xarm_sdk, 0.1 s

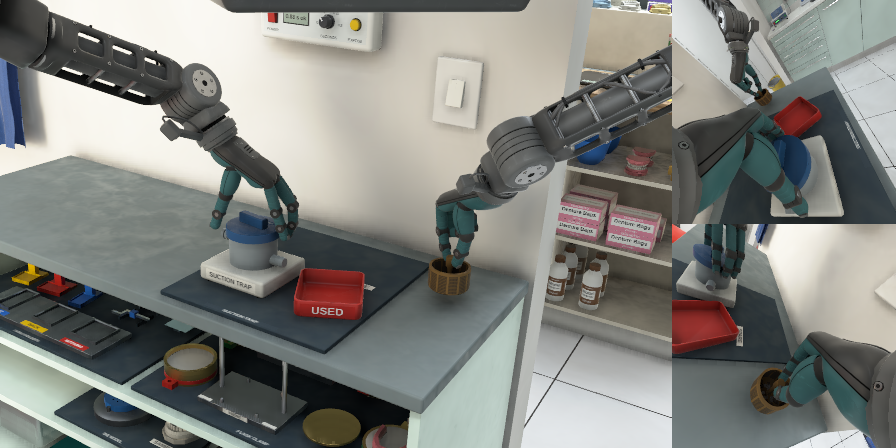R 188 -258 939, 1 0 -100, 100 9 1, 2, tips 15 35 124, 16 58 125, 6 45 63, -10 43 56. L 331 21 958, 0 2 -100, 53 84 2, 96, tips 15 11 123, 21 -103 125, 4 -105 125, -13 -105 122. Base. Camera -750 298 1422, 86 -33 -38, -34 -94 4
right.set_servo_cartesian([188.0, -257.6, 938.5, 179.6, 0.2, 95.1])
right.set_gripper_position(14)
right.move_thumb(15.0, 35.0, 124.3)
right.move_index(15.9, 58.3, 125.5)
right.move_middle(6.3, 44.8, 62.9)
right.move_ring(-10.2, 42.8, 55.8)
left.set_servo_cartesian([330.7, 20.7, 957.8, 179.1, -0.8, 147.7])
left.set_gripper_position(850)
left.move_thumb(15.3, 10.8, 123.5)
left.move_index(21.2, -103.0, 125.2)
left.move_middle(4.2, -104.6, 125.4)
left.move_ring(-12.8, -104.9, 121.6)
base.move(0.0, 0.0, 0.0)

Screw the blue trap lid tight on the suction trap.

right.set_servo_cartesian([188.0, -257.9, 938.7, 179.6, 0.3, 95.1])
right.set_gripper_position(0)
right.move_thumb(16.5, 46.7, 120.5)
right.move_index(17.7, 46.7, 121.6)
right.move_middle(6.2, 44.9, 63.5)
right.move_ring(-10.2, 42.0, 56.6)
left.set_servo_cartesian([328.0, 18.2, 957.8, 179.5, -0.3, 169.7])
left.move_thumb(15.2, 10.8, 123.9)
left.move_index(21.2, -104.4, 125.0)
left.move_middle(4.1, -104.4, 125.4)
left.move_ring(-12.8, -105.1, 121.6)
base.move(-0.1, 0.0, 0.0)
